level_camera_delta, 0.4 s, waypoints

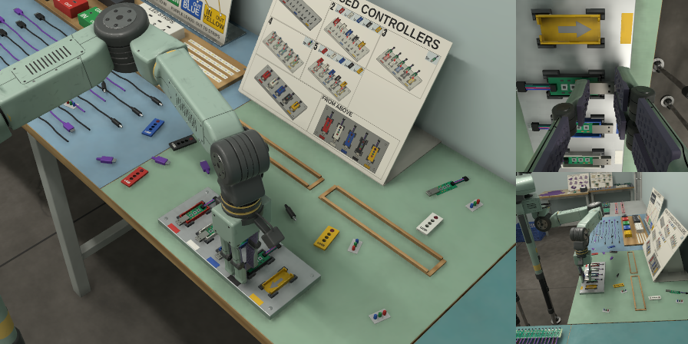R -26 965 780, 1 100 0, -73 1 -68, 24. Base. Camera 1006, 0 69 72, 100 0 0

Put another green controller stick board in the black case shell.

R499504501500500500496 B500500500
